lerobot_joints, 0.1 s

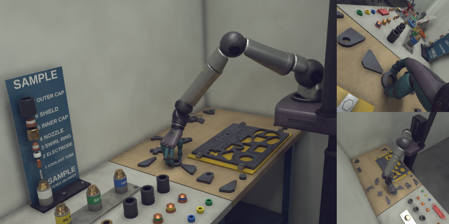R joints -45 66 -21 81 -94 -48 56, 486 379 16, 0 1 -100, -5 100 1, 51, tips 16 11 125, 24 77 125, 6 76 126, -9 40 66, -21 39 59. Torso joints 788. Base. Camera -361 1495 723, 58 -75 -33, -80 -59 -6
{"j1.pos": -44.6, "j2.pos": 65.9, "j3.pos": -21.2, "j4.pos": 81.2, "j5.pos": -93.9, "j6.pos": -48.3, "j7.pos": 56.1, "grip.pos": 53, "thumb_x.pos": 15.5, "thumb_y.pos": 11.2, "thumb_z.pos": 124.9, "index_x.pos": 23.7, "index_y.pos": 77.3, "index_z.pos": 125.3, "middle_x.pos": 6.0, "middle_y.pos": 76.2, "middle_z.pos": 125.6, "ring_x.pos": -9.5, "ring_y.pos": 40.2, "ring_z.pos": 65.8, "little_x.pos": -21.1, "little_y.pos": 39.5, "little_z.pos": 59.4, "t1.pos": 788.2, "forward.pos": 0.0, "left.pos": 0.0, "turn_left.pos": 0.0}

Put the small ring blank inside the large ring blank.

{"j1.pos": -44.8, "j2.pos": 65.1, "j3.pos": -21.5, "j4.pos": 81.6, "j5.pos": -94.3, "j6.pos": -48.5, "j7.pos": 56.5, "grip.pos": 35, "thumb_x.pos": 17.3, "thumb_y.pos": 47.4, "thumb_z.pos": 116.0, "index_x.pos": 22.5, "index_y.pos": 60.4, "index_z.pos": 121.5, "middle_x.pos": 6.0, "middle_y.pos": 61.3, "middle_z.pos": 120.2, "ring_x.pos": -9.5, "ring_y.pos": 40.2, "ring_z.pos": 63.3, "little_x.pos": -20.5, "little_y.pos": 39.5, "little_z.pos": 56.9, "t1.pos": 788.3, "forward.pos": 0.1, "left.pos": -0.1, "turn_left.pos": 0.0}
